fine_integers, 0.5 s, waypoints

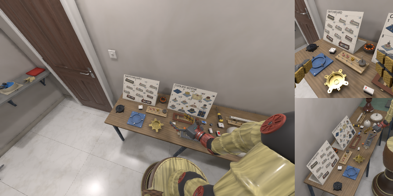R 425 -5 294, 76 54 -36, 53 -84 -12, 132. Base. Camera 50 196 958, 64 4 -76, 7 -100 0
42456,-478,29423,-22317,-5529,-14723,13196,0,0,0

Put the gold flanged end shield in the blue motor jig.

47589,12007,17379,-25119,-10094,-8998,13199,6,-9,3
